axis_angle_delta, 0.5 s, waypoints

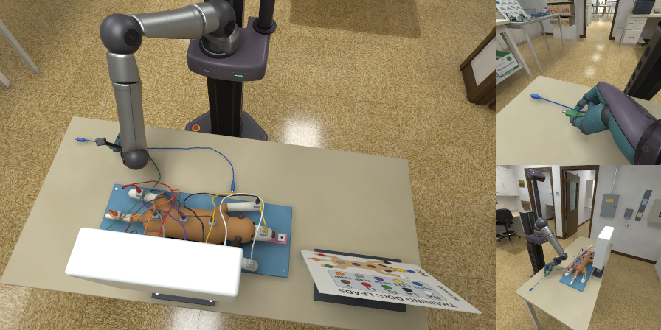R 413 -330 57, 3 -61 -79, -100 -5 0, 1, tips 16 35 124, 16 58 126, 7 44 64, -10 41 57, -21 40 52. Base. Camera 920 159 1079, -44 0 -90, -12 99 5

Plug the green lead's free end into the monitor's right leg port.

position: 3.9 1.9 12.9; rotation: 0.01 0.00 1.00 19.6; gripper: 0.0; thumb: 0.1 1.0 -0.3; index: 0.1 -0.9 -0.3; middle: 0.0 0.1 -0.1; ring: -0.1 0.2 -0.1; little: 0.0 0.1 0.0
base: 0.0 0.0 0.0
